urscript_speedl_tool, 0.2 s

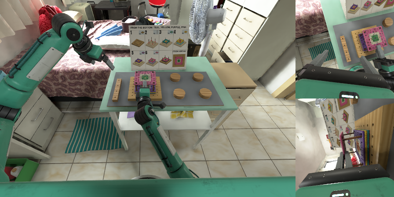R -15 454 499, -1 3 100, 0 100 -3, 5. L -223 336 511, 18 90 39, 91 -1 -41, 108. Base. Camera 558, 0 76 65, 100 0 0

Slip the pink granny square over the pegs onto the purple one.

speedl(in_tool([-0.003, 0.055, 0.007, -0.40, 0.01, 0.00]), a=5) # right
rq_move(255) # right
speedl(in_tool([0.000, 0.000, 0.000, 0.00, 0.00, 0.00]), a=5) # left
rq_move(6) # left
set_base([0.000, 0.000, 0.00])
